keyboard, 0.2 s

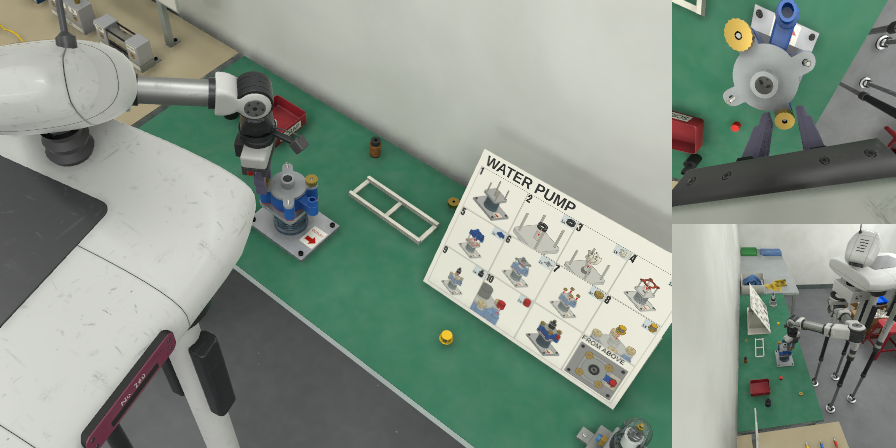R -154 1106 993, -1 100 0, -14 0 -99, 32. Base. Camera 1250, -1 78 62, 100 1 0

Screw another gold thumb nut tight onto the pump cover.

> x15
